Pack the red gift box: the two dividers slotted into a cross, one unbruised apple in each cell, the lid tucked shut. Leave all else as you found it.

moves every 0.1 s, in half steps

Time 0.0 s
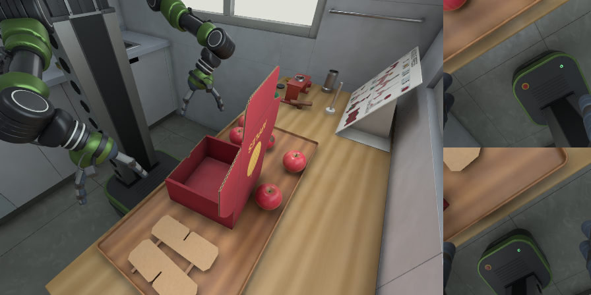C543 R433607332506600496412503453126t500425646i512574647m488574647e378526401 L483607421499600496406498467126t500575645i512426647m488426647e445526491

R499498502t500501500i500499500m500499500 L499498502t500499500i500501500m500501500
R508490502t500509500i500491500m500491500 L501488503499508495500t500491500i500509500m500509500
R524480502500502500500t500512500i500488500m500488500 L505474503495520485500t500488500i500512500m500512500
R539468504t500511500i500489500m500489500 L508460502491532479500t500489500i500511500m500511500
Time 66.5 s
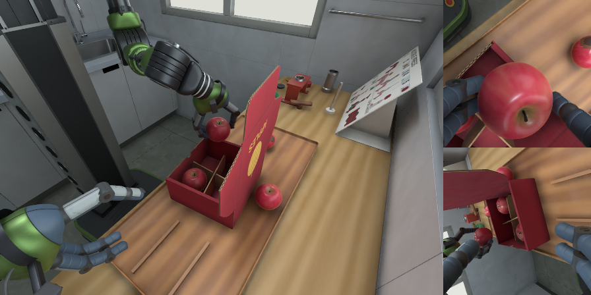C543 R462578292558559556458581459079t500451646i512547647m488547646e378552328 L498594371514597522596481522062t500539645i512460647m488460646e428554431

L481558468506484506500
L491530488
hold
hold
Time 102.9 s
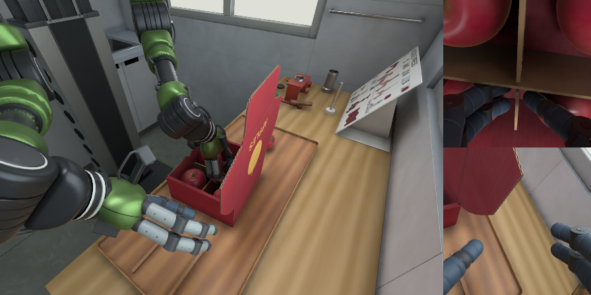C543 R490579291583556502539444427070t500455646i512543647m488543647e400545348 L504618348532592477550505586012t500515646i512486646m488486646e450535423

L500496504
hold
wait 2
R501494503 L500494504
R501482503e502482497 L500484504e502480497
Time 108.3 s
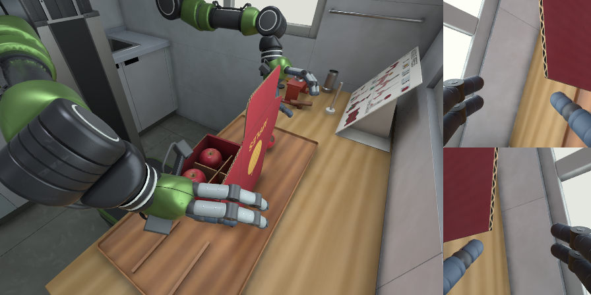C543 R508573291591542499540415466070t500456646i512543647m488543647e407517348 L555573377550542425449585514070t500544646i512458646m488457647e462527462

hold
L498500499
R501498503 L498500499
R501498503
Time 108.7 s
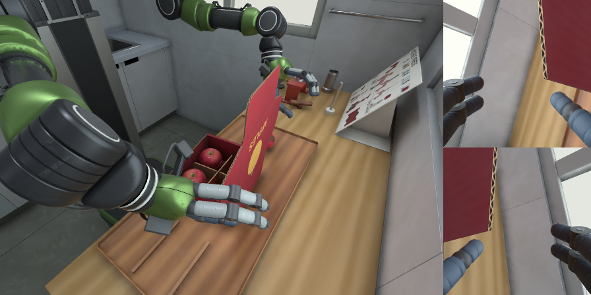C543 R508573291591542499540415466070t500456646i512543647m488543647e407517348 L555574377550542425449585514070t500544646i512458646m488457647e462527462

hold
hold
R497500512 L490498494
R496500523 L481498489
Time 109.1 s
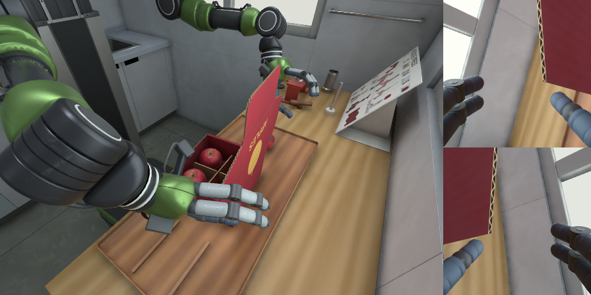C543 R508573292591542499540415466070t500456646i512543647m488543647e407517348 L554574376550542425449585514070t500544646i512458646m488457647e462527462

R486502529507502500500 L468498495496496502500
R472500528512504500500 L462500510493494508500
R460502525519508499500 L457502521489492515500
R456502528522510499500 L455504522486490520500
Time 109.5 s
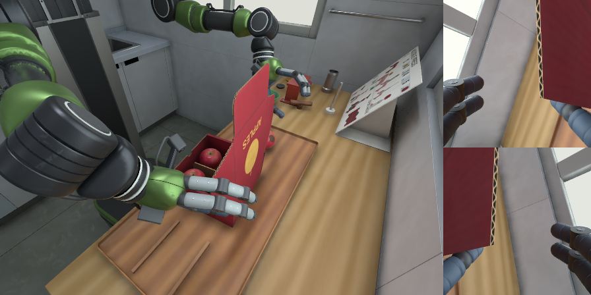C543 R504574296590543500539417459070t500456646i512543647m488543647e403521352 L548574378551542425445583509070t500544646i512458646m488457647e457529464

R457504538526512499500 L449504516485488521500
R459506546528512500500 L443506511484486523500
R464508553529512498500t500501500 L438506503484486523500
R470510556528512500500 L438508496484488523500t500500499
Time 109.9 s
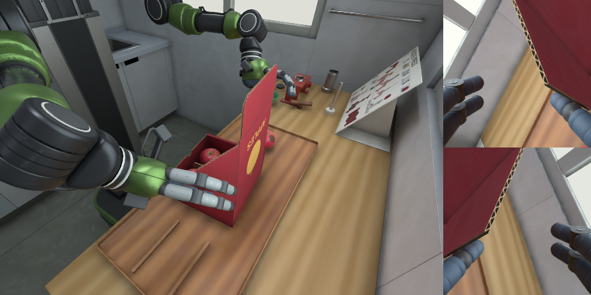C543 R497575303591542500535425444069t500456646i512543647m488543647e397525357 L539575380551543425434575498069t500544646i512458646m488457647e450531468

R480512558526508499500 L441510486485492521500
R488510556523502500500 L447510480486498520500t500501499
R498506552523488500500 L457506475487512518500
R504500544522476501500t500499499 L467500474489524519500
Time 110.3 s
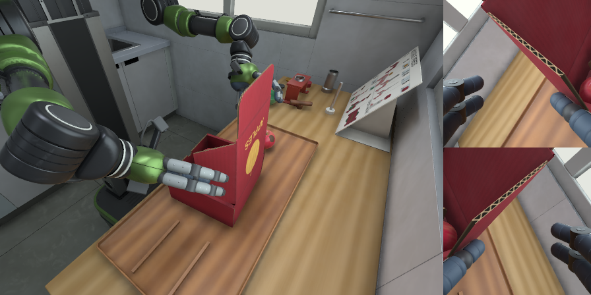C543 R495577312590542507536434434069t500457646i512543647m488543647e394528361 L530577376545542421426566493069t500544645i512458646m488457647e446532470

R512498535521468503500 L478500474491532520500t500501501
R515502530520464505500t500498500 L486502473493536519500
R516502528512466512500t500497500 L488502472503534515500
R516500528503470515500 L488500472512530512500t500502500
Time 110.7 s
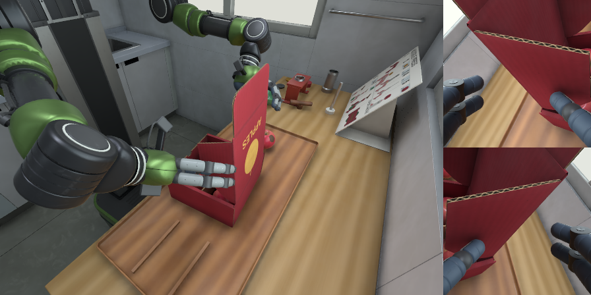C543 R498578317585544529552442437069t500457645i512543647m488543647e402522353 L527578371523545414419558508069t500544646i512458646m488457647e455530465

R515498525492472518500t500497500 L489498475519528504500
R514498524484470516500 L487498479521530496500
R503500523482468503500 L483500485513532486500
R494502522479466488500 L480502495501534478500
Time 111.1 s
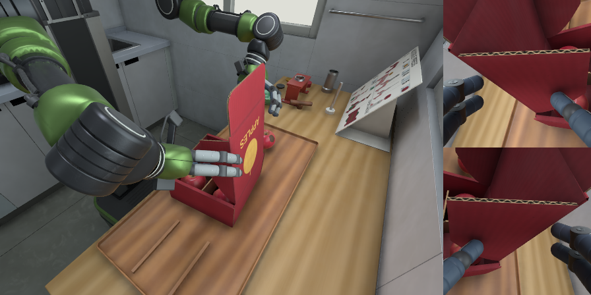C543 R500578321575553540566441453070t500455645i512543647m488543647e409517350 L525578367509553415425559529070t500544645i512458646m488457647e462526459

R485504521481466477500t500498501 L476504502494534471500
R483502520480466475500 L474504505490534469500
R483502520480466475500t500499501 L474504505489534468500
R483502520480466475500 L475502504488536470500
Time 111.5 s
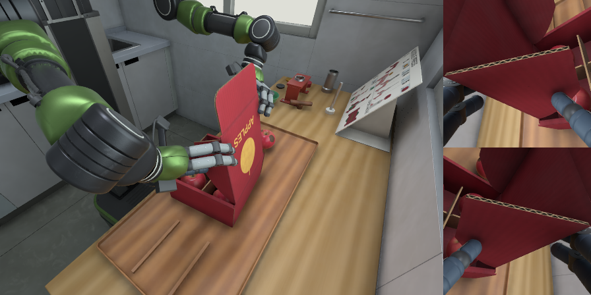C543 R497579325573547550564427475073t500453646i512544647m488543647e407519352 L520579368500547412444573539071t500545645i512457646m488457647e460527460

R483502520481464473500t500504500i500497500m500497500 L476502502488536470500
R483504520479466472500t500511499i500492500m500492500 L475504504489534468500
R478510522477470473500t500518498i500486499m500487499 L472510509491528467500t500498501i500500501
R473518523475476476500t500518497i500486498m500488498 L467518513494522466500t500499501i500501501m500501500
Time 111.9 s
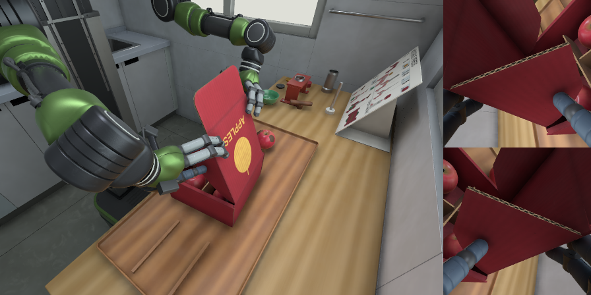C543 R494580328570542558554416497056t500463645i512539646m488534646e405521354 L516580368491542410468584543073t500547646i512457647m488457647e458528461

R468524523472482477500t500507499i500492499m500496499 L466524515495518465500t500494500i500504500m500504500
R468530523472484477500t500507499i500488499m500494499 L467528518495516465500t500489499i500508499m500507499
R471532522472484477500t500503500i500490500m500496500 L472530516495516465500t500482498i500512499m500512499
R475534520472484477500t500502500i500492500m500498500 L475530515495516465500i500509499m500508499
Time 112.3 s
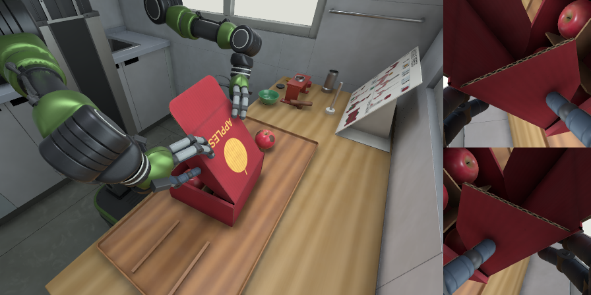C543 R488585331569542559541410517045t500469644i512534646m488528645e398526360 L510585371490542410491590543055t500537645i512464646m488466646e450531465

R477536516472484477500t500500501i500495500m500501501 L477532512495516465500i500509499m500508499
R480534514474486478500t500499501i500497500 L477532512496514467500i500507500m500506500
R485524510481490484500t500498501m500502501 L483522509497510477500t500497500m500504500
Ri500499500m500502500
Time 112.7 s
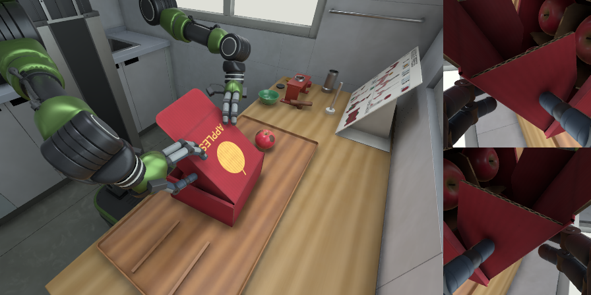C543 R485590333569543559529410531046t500467645i512532646m488529646e393529365 L507590373490542410509591541045t500532644i512469646m488472646e445533469

R498502503m500502500 Lt500499501i500503500
Rt500499500 Li500502500m500499501
Lt500499500
Rt500499500
R502496501502500504500 L503496499501500503500i500501500m500499500
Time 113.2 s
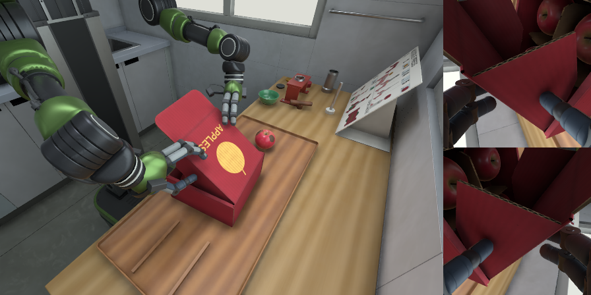C543 R485590333569543558528410533048t500466645i512532646m488531646e392529366 L507590373490542410511590541046t500532645i512469647m488471646e445533469

R505492499505500507500m500501500 L505492499503500506500t500500501m500498500
R506488497506500510500t500501500 L508488498504500509500i500499500
R506488494506500510500i500500501 L507488500506500510500
R501490491 L509490505t500499500
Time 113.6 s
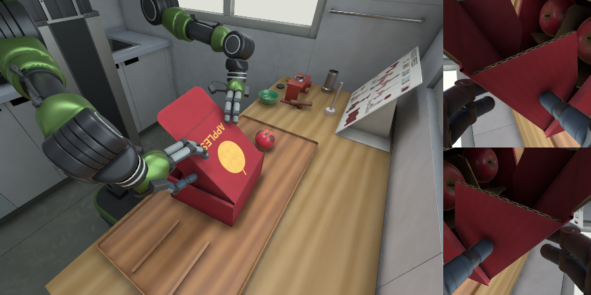C543 R486589332567545560533411530049t500466645i512532647m488532646e395528364 L508589373488544411506590544047t500533646i512468647m488469646e447532468

R494494487t500498501i500503501m500504501 L506492513
R489498491503504502500t500497501i500503500 L498480520501496505500i500501500
R485500498506506506500t500495501i500504500m500505501 L487464522502494508500
R485502505508508509500t500496500i500504500m500504500 L480452523505492512500
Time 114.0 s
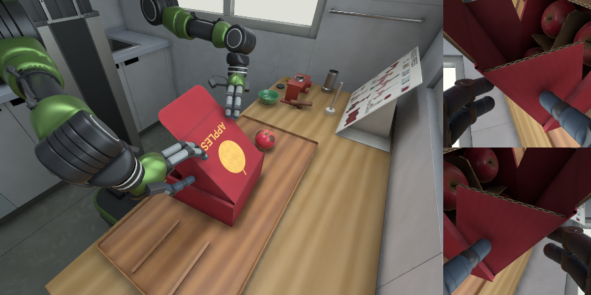C543 R484589330567545559536411527056t500463646i512536647m488536647e395528363 L508585376488545412502589545046t500532646i512469647m488469646e446532469

R484502507510508511500 L476448521505492512500
R487502506510508511500t500496499i500505499m500505499 L476448521504492514500
R487502506510506511500i500505499 L475450520504492514500i500501500
R487502506508506509500t500494500i500507499m500506500 L470456515502492513500
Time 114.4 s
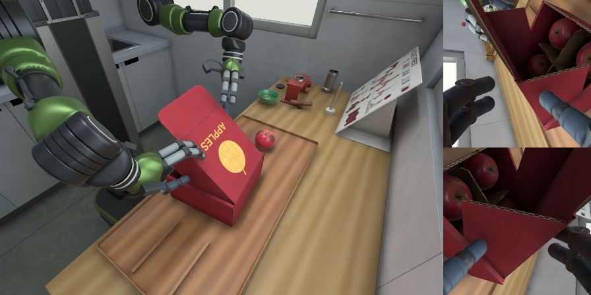C543 R482589331566546559543412520066t500459645i512542646m488540646e395528363 L504576379489547412493588548046t500532646i512469647m488469646e442533472

R486502508508506509500t500496500m500504500 L462464510503494511500t500499500
R484502507508508509500t500494500i500506500m500506500 L456470504504494509500i500501500m500501500
R484502507507508511500i500502500m500504500 L454472503504494509500
R484502507509508512500t500494500i500504500m500506500 L454472503502494508500t500496499i500503500m500503500
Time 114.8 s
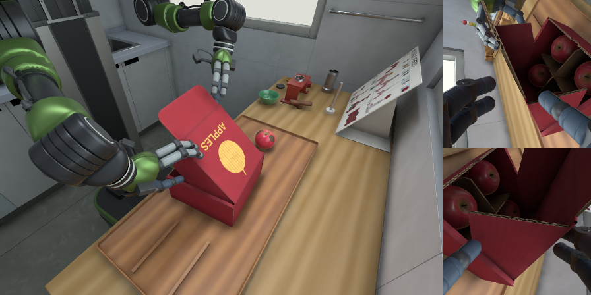C543 R480590332566547558550414513077t500453645i512548646m488546647e394528363 L497571380490548413485586549045t500531646i512470647m488470646e438534474

R486502508510508511500t500496500i500502500m500504500 L454472503501496510500t500498500i500502500m500502500
R486504508510506511500t500494500i500505500m500506500 L454474503501496510500t500496499i500503499m500502499
R486504508508506509500t500496500m500504500 L454472503503494511500t500499500i500501500m500501500
R486502508508506509500t500494500i500506500m500506500 L452474502504494509500t500501500
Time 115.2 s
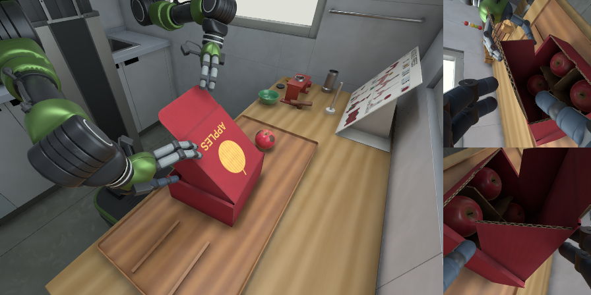C543 R478591333566548558555417506089t500447645i512554646m488552647e394528363 L489566380491549413479584550039t500528645i512472646m488472646e434535477

R486502508508506509500i500505500 L457472503502494508500t500501501
Ri500503501 L468482502t500501500
R495500504502502504500
Ri500499501 L495496501501500503500
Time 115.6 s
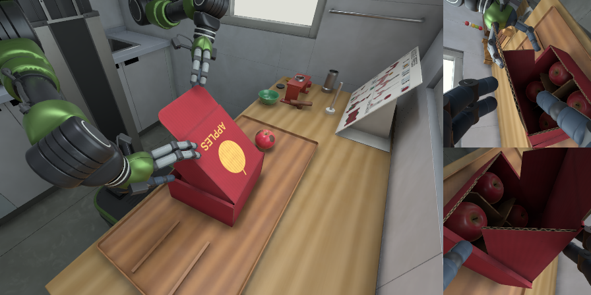C543 R476591334565548558559419502097t500444645i512559647m488555647e393528363 L484564380491550414475583550040t500529645i512472647m488472646e432535479

R499498502i500498500 L499498502
Ri500497500
R499498502501502498500i500497500
R501498510512504491500i500497500 L498502503
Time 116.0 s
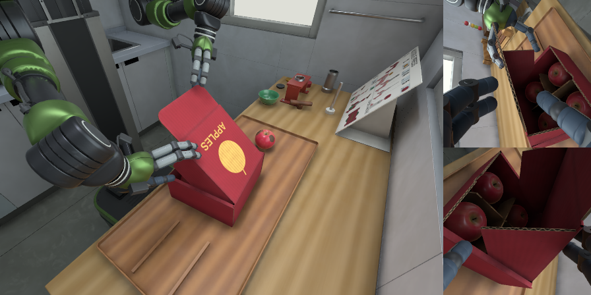C543 R477591334566548558559419501096t500443645i512558647m488555647e393528363 L484564380490550414474582551040t500529645i512472647m488472646e432535479

R504496516524506482500i500496500 L494504506
R508496523534508473500 L492508507
R509496521535510472500t500504500i500499500m500496500 L492508507
R504496516524508479500i500498500m500497500 L492508507
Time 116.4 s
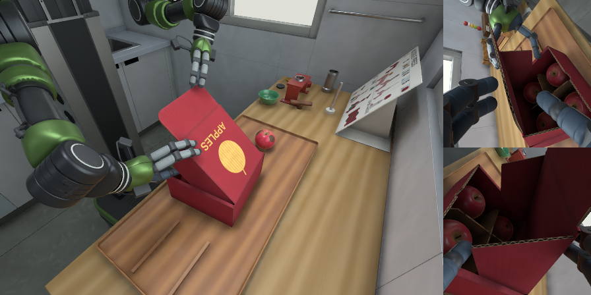C543 R478590337574526562546413482092t500445645i512555647m488554647e393528362 L483565381491550414474582551040t500529645i512472647m488472646e431535480

R502496508t500508501i500495501m500494501 L492510507
Rt500502500i500498500m500499500 L488516509
Rt500505500i500495500m500496500 L481524512
Rt500498500i500499500m500501500 L478534515
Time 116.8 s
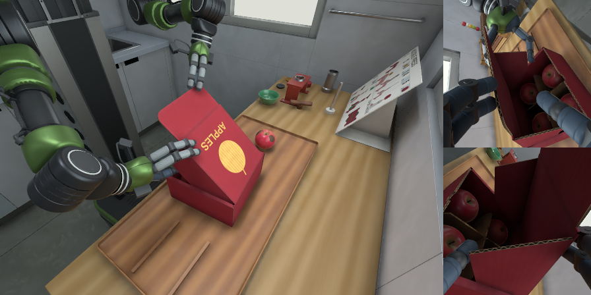C543 R479590338576523561543412479083t500450646i512551647m488550647e393528361 L481568382491550414474582550041t500529645i512471647m488472646e430535481

Rt500498500m500501500 L478544515
Rt500497500 L481554512
L488560509
L498564503i500502500
